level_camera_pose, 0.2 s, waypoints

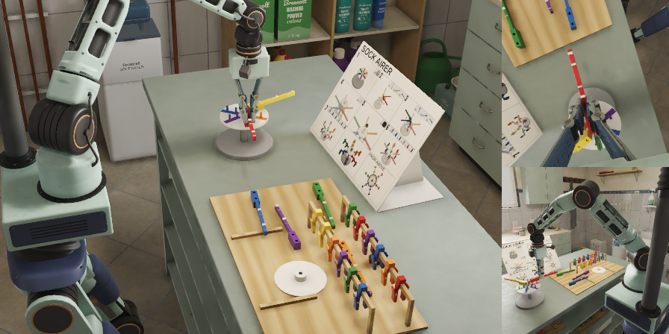R -2 984 1725, 0 100 0, -99 0 -15, 7. Base. Camera 1980, 0 55 83, 100 0 0
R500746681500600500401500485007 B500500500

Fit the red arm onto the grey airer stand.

R500748681500600500401500485000
